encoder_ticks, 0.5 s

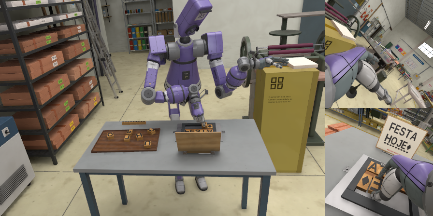R joints 65 23 -93 120 2 -94 113, 361 38 51, 6 25 -97, 97 -25 0, 28, tips 14 16 124, 15 75 126, 7 44 63, -10 42 56. L joints 35 7 20 132 118 79 -68, 389 509 387, 71 69 -14, 69 -72 -6, 96, tips 15 12 123, 21 -106 124, 4 -106 125, -13 -107 122. Torso joints 466. Base. Camera 1723 -324 820, -91 7 -42, 12 99 -9
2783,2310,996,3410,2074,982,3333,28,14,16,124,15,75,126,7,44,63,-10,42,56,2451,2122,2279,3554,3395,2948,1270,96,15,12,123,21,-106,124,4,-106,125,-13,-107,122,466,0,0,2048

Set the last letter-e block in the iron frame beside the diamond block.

2783,2306,985,3377,2070,1011,3342,14,15,29,123,16,63,124,7,45,63,-10,42,56,2449,2122,2279,3553,3395,2947,1272,96,15,12,123,21,-106,124,4,-106,125,-13,-107,122,466,0,0,2048
